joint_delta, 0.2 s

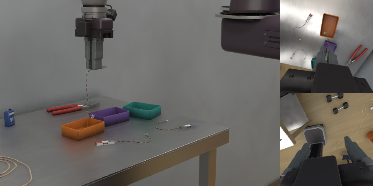R joints 16 14 25 104 0 38 -16, 405 -286 280, 0 0 -100, 0 -100 0, 94. L joints 15 39 21 86 -5 35 95, 476 314 184, -3 5 -100, 96 27 -1, 11. Torso joints 866. Camera -595 927 404, 79 -56 -24, -58 -81 -1

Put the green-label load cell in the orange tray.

L496501502501500495504489
